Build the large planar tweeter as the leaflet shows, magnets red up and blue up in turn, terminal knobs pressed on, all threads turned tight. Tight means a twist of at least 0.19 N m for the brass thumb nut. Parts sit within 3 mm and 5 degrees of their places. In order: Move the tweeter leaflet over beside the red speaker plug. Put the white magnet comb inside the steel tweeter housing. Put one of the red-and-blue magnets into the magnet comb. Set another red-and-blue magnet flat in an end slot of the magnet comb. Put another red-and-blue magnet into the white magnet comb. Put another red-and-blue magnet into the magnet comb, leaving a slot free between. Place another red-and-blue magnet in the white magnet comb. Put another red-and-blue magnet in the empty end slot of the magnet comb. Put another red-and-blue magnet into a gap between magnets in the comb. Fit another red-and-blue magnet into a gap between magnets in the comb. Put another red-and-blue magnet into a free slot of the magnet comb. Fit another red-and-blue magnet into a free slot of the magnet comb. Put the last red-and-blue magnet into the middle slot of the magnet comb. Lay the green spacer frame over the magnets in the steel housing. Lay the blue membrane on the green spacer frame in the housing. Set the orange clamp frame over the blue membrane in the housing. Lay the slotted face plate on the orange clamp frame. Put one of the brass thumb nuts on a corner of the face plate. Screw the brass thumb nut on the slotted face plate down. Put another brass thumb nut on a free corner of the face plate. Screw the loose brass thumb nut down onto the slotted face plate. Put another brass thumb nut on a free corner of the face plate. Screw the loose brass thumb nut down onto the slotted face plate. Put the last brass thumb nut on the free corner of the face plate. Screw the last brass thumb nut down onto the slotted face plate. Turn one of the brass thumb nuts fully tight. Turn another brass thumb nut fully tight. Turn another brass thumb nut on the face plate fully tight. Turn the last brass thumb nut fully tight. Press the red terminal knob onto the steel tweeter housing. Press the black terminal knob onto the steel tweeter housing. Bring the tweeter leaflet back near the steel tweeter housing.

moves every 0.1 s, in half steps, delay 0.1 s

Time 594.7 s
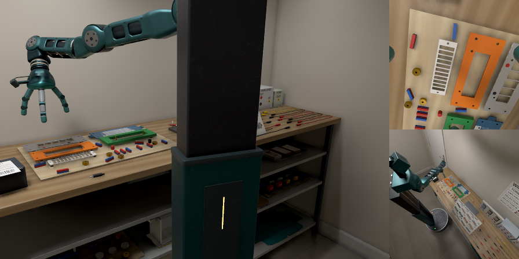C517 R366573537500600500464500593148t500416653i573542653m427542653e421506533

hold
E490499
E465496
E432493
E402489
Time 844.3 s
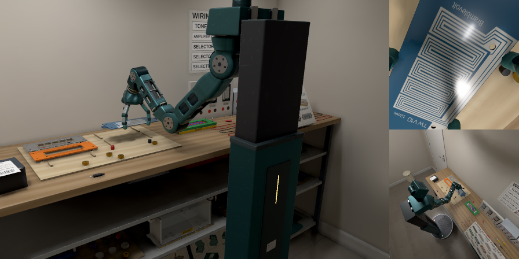C517 R432602612500600500562500421126t500422652i559534653m442534653e483588569

Ri496491501m504490501e488514508
R500500500i496491501m504490501e492510506
Ri496491501m504490501e495506503
Ri496491501m504490501
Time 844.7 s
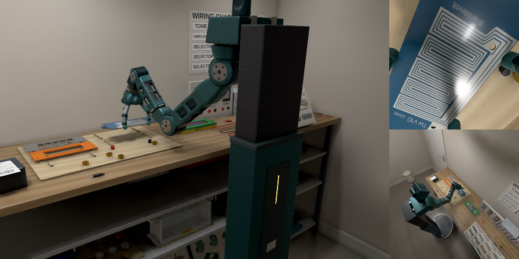C517 R432603612500600500562500421126t500422652i559534653m442534653e481591570

Ri496491501m504490501
Ri496491501m504490501
Ri496491501m504490501
Ri496491501m504490501
Ri496491501m504490501 B500500498
Ri496491501m504491501 B500500491
Ri496491501m504491501 B500500480
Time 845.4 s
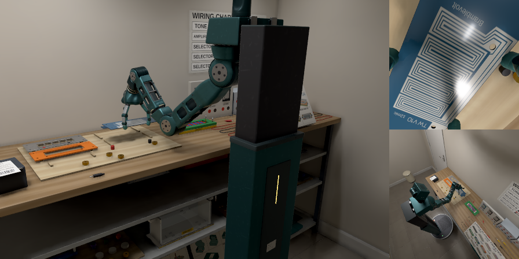C517 R432603612500600500562500421126t500422652i559534653m442534653e481591571

R502500501i496491501m504491501 B500500468
R503500502i496491501m504490501 B500500457
Ri496491501m504490501 B500500448
Ri496491501m504490501 B500500440
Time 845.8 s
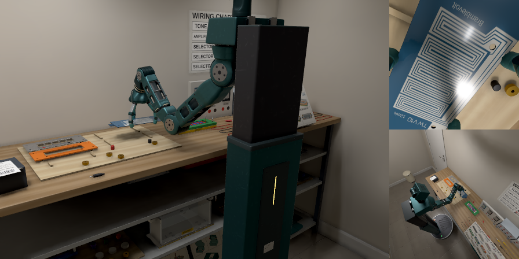C517 R443603624500600500553500415126t500422652i559534653m442534653e489591578

R502498501i496491501m504491501 B500500433
R502498501500502500500i496491501m504491501 B500500427
Ri496491501m504491501 B500500424
R502500501i496491501m504491501 B500500422
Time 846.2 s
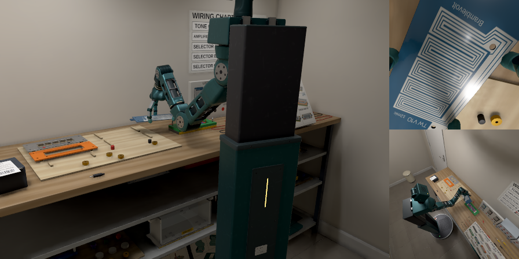C517 R468602642500600500533500406126t500422652i559534653m442534653e503591588

Ri496491501m504491501 B500500422
Ri496491501m504491501 B500500424
Ri496491501m504491501 B500500428
Ri496491501m504491501 B500500434
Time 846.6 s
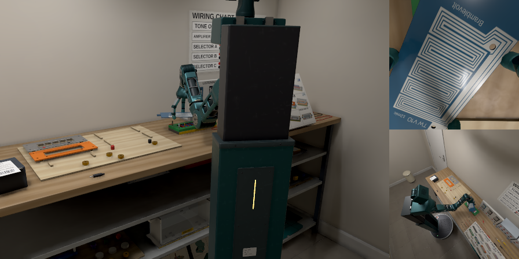C517 R499603656500600500511500401126t500422652i559534653m442534653e520591595

R498500500i496491501m504491501 B500500440
Ri496491501m504491501 B500500449
Ri496491501m504491501 B500500459
R498498498i496491501m504491501 B500500470
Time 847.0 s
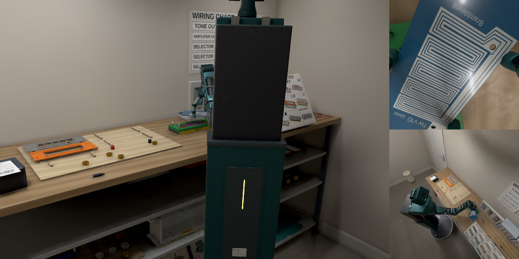C517 R524603662500600500493500400126t500422652i559534653m442534653e533591598

Ri496491501m504491501 B500500481
R496500500i496491501m504491501 B499500492
R496500500500498500500i496491501m504491501 B491500499
Ri496491501m504491501 B476500501
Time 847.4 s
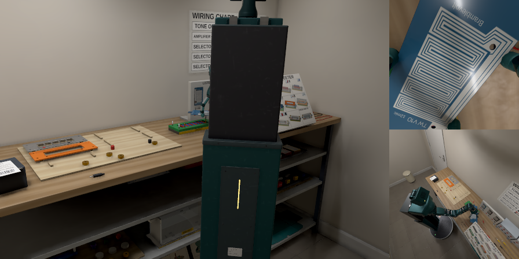C517 R530603662500600500488500401126t500422652i559534653m442534653e535591597

Ri496491501m504491501 B461500501
Rt501515503i496491501m504491501 B451500501
Ri496491501m504491501 B449500501
Ri496491501m504491501 B453500500
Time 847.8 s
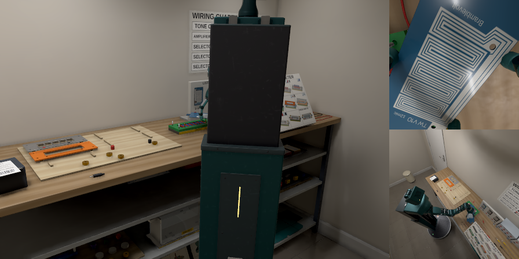C517 R528602644500600500489500401126t500422652i559534653m442534653e533591578

Ri496491501m504491501 B464500500
Ri496491501m504491501 B479500500
Ri496491501m504491501 B494500505
Ri496491501m504491501 B501500519
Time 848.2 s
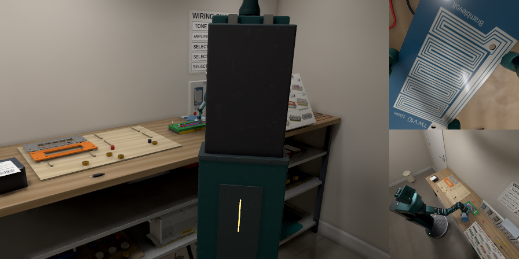C517 R526602631500600500490500401126t500422652i559534653m442534653e531591567

Ri496491501m504491501 B501500537
R496500500i496491501m504491501 B500500552
Ri496491501m504491501 B500500557
Ri496491501m504491501 B500500553
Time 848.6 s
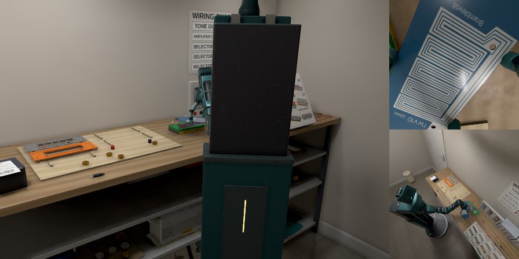C517 R508603629499600500501500400126t500422652i559534653m442534653e520591566

Ri496491501m504491501 B500500541
Ri496491501m504491501 B500500522
Ri496491501m504491501
R504500501i496491501m504491501
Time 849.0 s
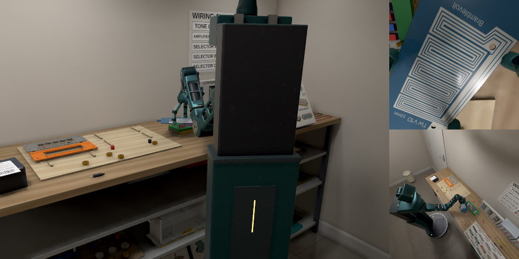C517 R494603625500600500512500401126t500422652i559534653m442534653e514591564

Ri496491501m504491501
Ri496491501m504491501
Ri496491501m504491501
Ri496491501m504491501
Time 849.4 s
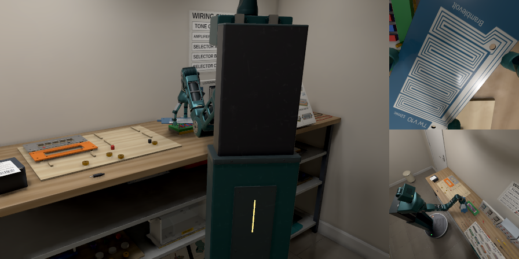C517 R495603626500600500511500401126t500422652i559534653m442534653e514591564

Ri496491501m504491501
Ri496491501m504491501
Ri496491501m504491501
Ri496491501m503491501
R500480500i496491501m503491501
R500452500i496491501m504491501
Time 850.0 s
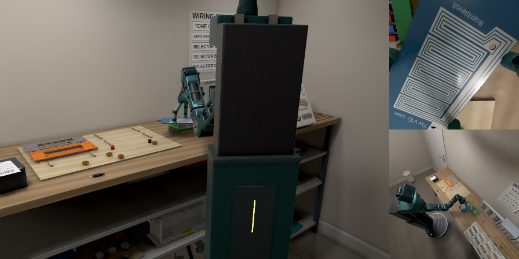C517 R495602625500600499511500401126t500422652i559534653m441534653e514590565

R499420506502506500500i496491501m504491501
R498398514506514501500i496491501m504491501
R497408520510530501500i496491501m504491501
R501442522510550501500i496491501m504491501
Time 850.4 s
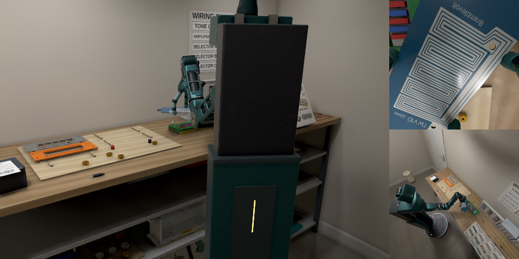C517 R494587627499600502506502400126t500422652i559534653m442534653e511582571

R503472523510562503500i496491501m504491501
R503486521508566503500i496491501m504491501
R507492523510566501500i496491501m504491501
R508494527512564502500i496491501m504491501
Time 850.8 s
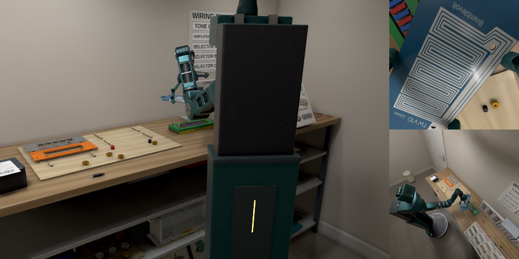C517 R495578633500599510458509410126t500422652i559534653m442534653e505573574

R509490536514564502500i496491501m504491501
R510488542518564505500i496491501m504491501
R512482552523562505500i496491501m504491501
R513472561527560508500i496491501m504491501
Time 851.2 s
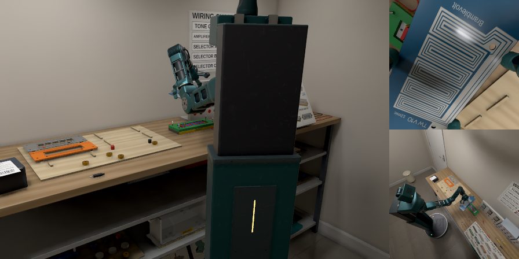C517 R497576641504598521420516442126t500422652i559534653m442534653e502566577

R512462567529558512500i496491501m504491501
R512456570530556519500i496491501m504491501
R506456570530554529500i496491501m504491501
R496460566529548537500i496491501m504491501
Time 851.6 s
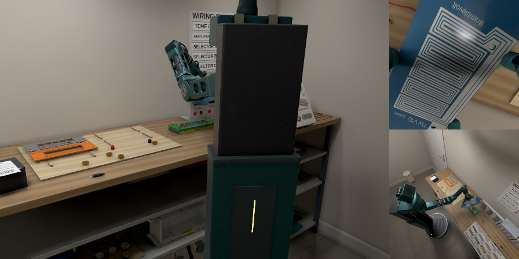C517 R500568657506592538402513485126t500422652i559534653m442534653e502551583

R485466558526544542500i496491501m504491501
R477474549524542546500i496491501m504491501
R474480541523540550500i496491501m503491501
R476484537521538552500i496491501m503491501
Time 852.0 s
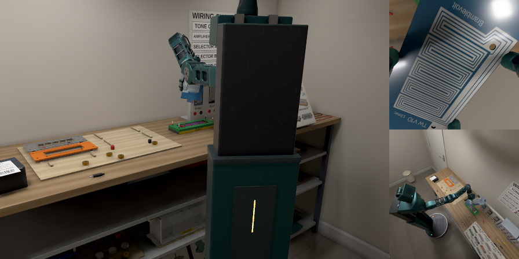C517 R496561669494583555404481518126t500422652i559534653m442534653e505537586

R477490531518538553500t501515502i496491500m504491500
R474498522514540553500t501515502i496491500m504491500
R471506516508540554500i496491501m504491501
R470510512502540553500t501515502i496491501m503491501
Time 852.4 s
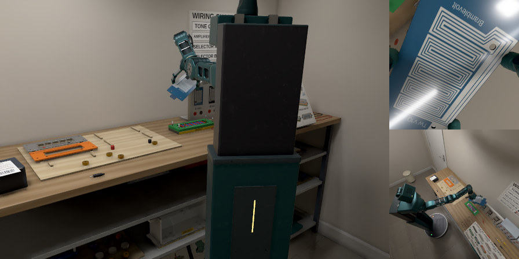C517 R490559676482571568428443540125t500422652i559534653m442534652e508537587

R471512506498540552500i496491501m503491501
R471510502494540554500t501515503i496491501m504491501
R474506498488540553500t501515503i496491501m504491501
R477498493484540550500t501515503i496491501m504491501
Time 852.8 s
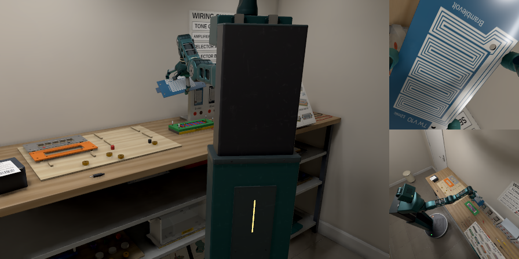C517 R483562677477564573471424558126t500422652i559534653m442534653e511538588

R476492486481540550500t501515502i496491501m503491500
R476490482477540547500t501515502i496491501m503491500
R479486479473540545500t501515502i496491501m503491501
R481486475469538544500i496491501m503491501
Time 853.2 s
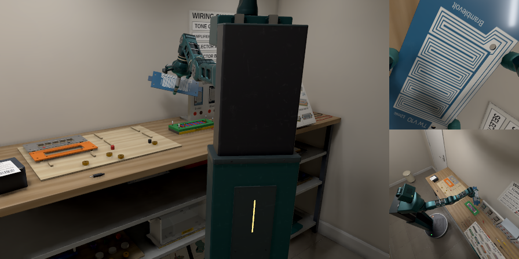C517 R478560674476567570518432571126t500422652i559534653m442534652e513537588

R486490472464538541500t501515503i496491501m504491501
R493496469460538537500t501515503i496491501m504491501
R501506468457540532500t501515503i496491501m504491501
R510518473457542528500i496491501m504491501
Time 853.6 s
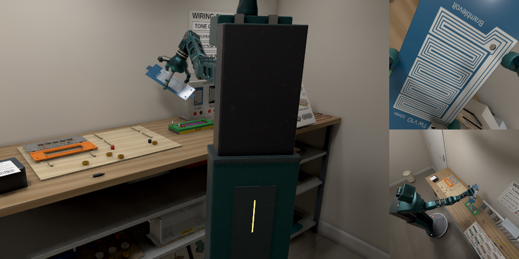C517 R475559667474578558556464574126t500422652i559534653m442534652e516536589

R515526470456544524500t501515502i496491501m504491501
R516528460454544524500t501515502i496491501m504491501
R521532453454546522500t501515502i496491501m503491501
R527538451457548516500i496491501m504491501
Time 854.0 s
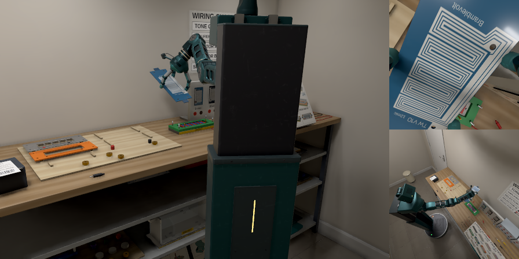C517 R478565659475589538582499557126t500422652i559534653m442534652e520545589

R536540451460552510500t501515503i496491501m504491501
R541540454463554505500t501515503i496491501m504491501
R543536456466558497500t501515503i496491501m504491501
R545532456469560491500t501515502i496491501m504491501
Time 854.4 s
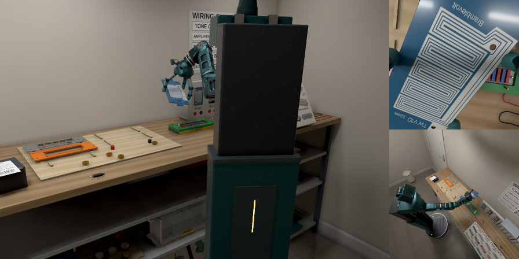C517 R486573648480596520597516518126t500422652i559534653m442534652e524561586

R543526458473560490500t501515502i496491501m504491501
R540522459476560486500t501515502i496491501m503491501
R534516465480562487500t501515503i496491501m503491501
R524510473483564489500t501515503i496491501m504491501
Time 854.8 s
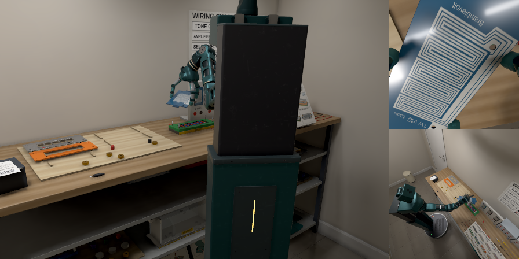C517 R496579639495600506595507470126t500422652i559534653m441534653e524569582

R516508484489566494500t501515503i496491501m504491501
R507508495494564497500t501515502i496491501m504491501
R502514500498552500500t501515502i496491501m504491501
R502528502500536500500t501515502i496491501m504491501
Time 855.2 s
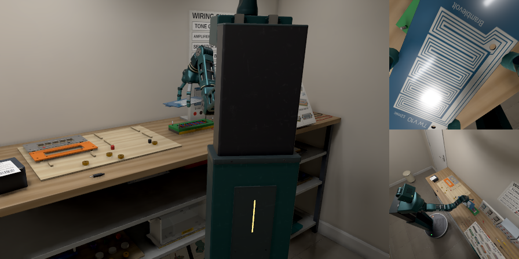C517 R499581636499600501570501429126t500422652i559534653m442534653e521573580

R500526502500520498500t501515503i496491501m504491501
R500512500500508498500t501515503i496491501m503491501
R500502500t501515503i496491501m503491501
Rt501515502i496491501m504491501
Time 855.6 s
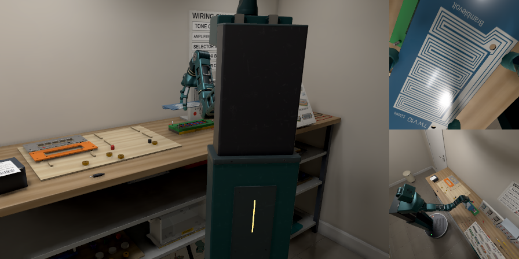C517 R499585636500600500560501420126t500422652i559534653m441534653e520576578

Rt501515502i496491501m504491501
R502504512502500502500t501515502i496491501m504491500
R505512533505500505500i496491501m504491500
R512522556509500505500t501515503i496491501m503491501
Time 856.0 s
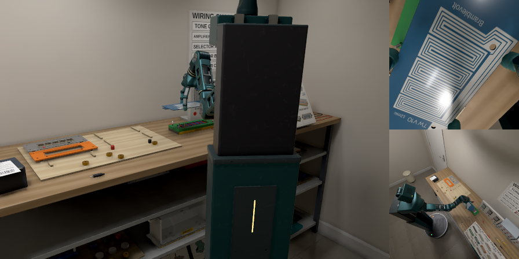C517 R500587639498600502560503420126t500422652i559534653m442534652e521576578

R515530575511498508500t501515503i496491501m503491501
R518534586515498510500i496491501m503491501
R517538589516500513500t501515502i496491501m504491501
R518544586515500510500t501515502i496491501m504491501
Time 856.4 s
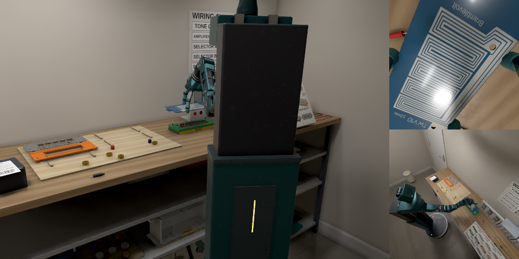C517 R503594657491599511560514421126t500422652i559534653m442534652e526573581

R515550577513500508500t501515502i496491501m504491501
R510550556511500508500i496491501m503491501
R505544531t501515503i496491501m503491501
R504530513t501515503i496491501m504491501
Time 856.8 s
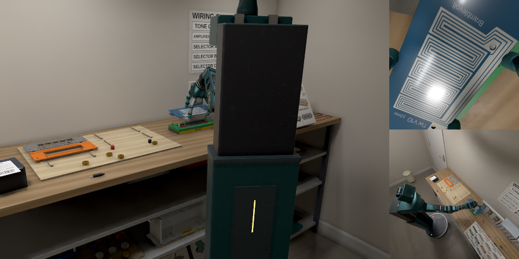C517 R505604670487598517559521422126t500422652i559534653m441534652e529570583

R501512504504500501500t501515503i496491501m504491501
Rt501515502i496491501m504491501
Rt501515502i496491501m503491501
Rt501515502i496491501m503491501
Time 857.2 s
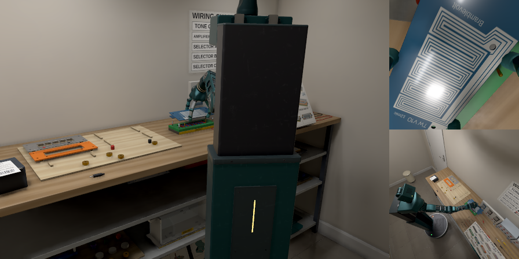C517 R505606671486597518559523423126t500422652i559534653m442534652e530570583

R499500490494502497500t501515503i496491501m504491501
R498500475487502492500t501515503i496491501m504491501
R497498467482500487500t501515503i496491501m504491501
R498500461478500483500t501515502i496491501m504491501
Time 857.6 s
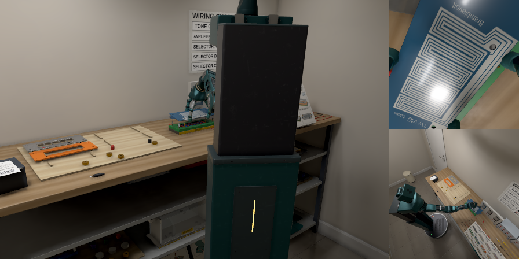C517 R505606666492599510559513421126t500422652i559534653m442534653e528569583

R497506465482500485500t501515502i496491501m503491501
R497514477487500490500t501515502i496491501m503491501
R501514490t501515503i496491501m504491501
R501506496t501515503i496491501m504491501
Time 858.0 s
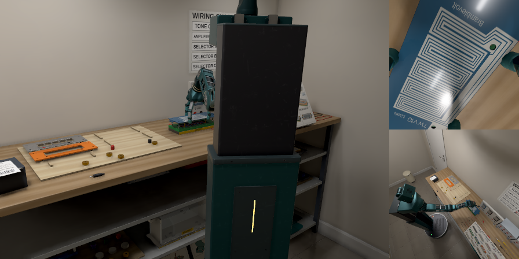C517 R505609660500600501560500420126t500422652i559534653m441534653e525568583

Rt501515503i496491501m504491501
Rt501515502i496491501m504491500
R500498500498500500500t501515502i496491501m503491500
R500500500t501515502i496491501m503491501
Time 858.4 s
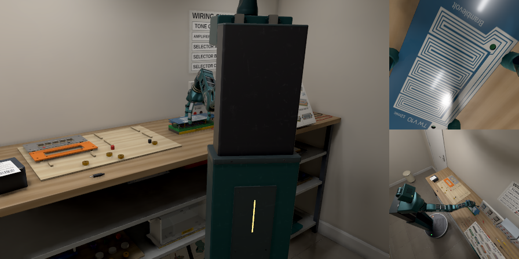C517 R505609660500600500560500420126t500422652i559534653m442534652e525568583

R500504500t501515502i496491501m503491501
R500506500500498500500i496491501m503491501
R500504500t501515503i496491501m504491501
R500502500t501515503i496491501m504491501
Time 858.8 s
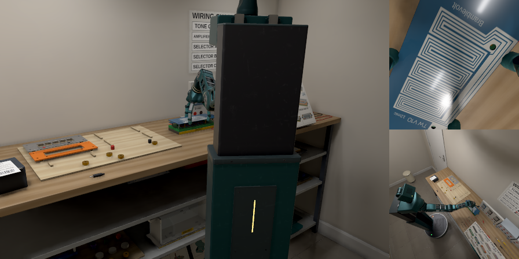C517 R505610660500600500561500420126t500422652i559534653m441534652e525568583

R500504500t501515503i496491501m504491501
R500504500t501515502i496491501m503491501
R500504500t501515502i496491501m503491501
R500504500t501515502i496491501m503491501
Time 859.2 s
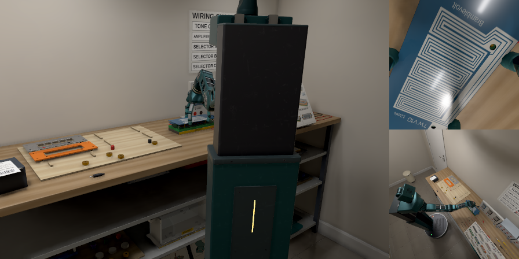C517 R505610660500600500561500420126t500422652i559534653m441534652e525568583

R500508500t501515503i496491501m504491501
R500510500t501515503i496491501m504491501
R500510500t501515503i496491501m504491501
R500510500t501515502i496491501m503491501
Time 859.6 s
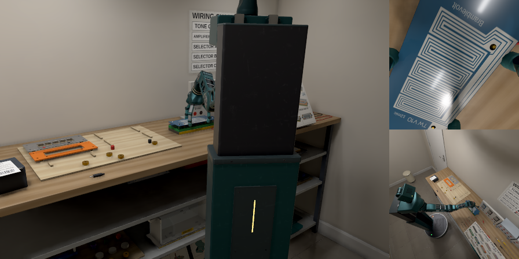C517 R505612660500600500560500420126t500422652i559534653m442534653e525569583

R500512500t501515502i496491501m503491501
R500512500t501515502i496491501m503491501
R500512500t501515503i496491501m504491501
R500512498t501515503i496491501m504491501
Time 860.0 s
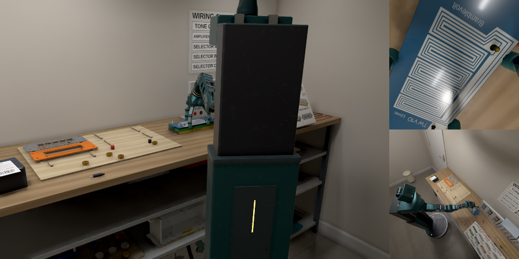C517 R505615660500600500560500420126t500422652i559534653m442534653e525570582

R500512498t501515503i496491501m504491501
R500512500i496491501m503491500
R500512500i496491501m503491500
Rt501515503i496491501m503491501
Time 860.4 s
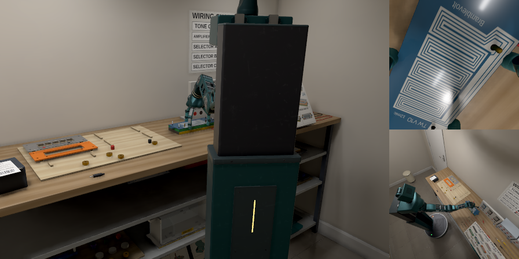C517 R505616660500600500560500420125t500422652i559534653m442534652e526570582

Ri496491501m503491501
Ri496491501m503491501
R500500502500500500500t501515502i496491501m503491501
Rt501515502i496491501m503491501
Rt501515502i496491501m503491501
Rt501515503i496491501m503491501
R500500500500500500500t501515503i496491501m503491501
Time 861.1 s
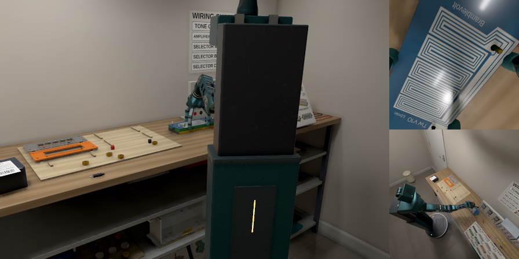C517 R505616660499600500560501420125t500422652i559534653m442534652e526571582

Rt501515503i496491501m503491501
Rt501515503i497491501m503491501
Ri497491501m503491501
R500500500t501515502i497491501m503491501
Rt501515502i497491501m503491501
Rt501515502i497491501m503491501
Rt501515503i497491501m503491501
Rt501514503i496494501m504493501
Rt500507502i498496501m502496501
Rt500500499i501500500m499500500
Rt500499500
Rt500499500i502501500m498501500
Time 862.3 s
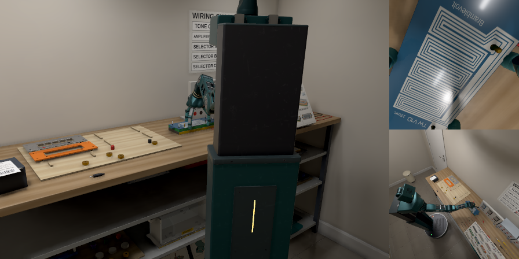C517 R505616660499600500560501420128t500420651i559534653m441534652e526571582

Rt500499500i502501500m498501500
Rt500498500i503502500m497502500
Rt500496500i509505499m490506499
Rt500499501i510506499m491505500
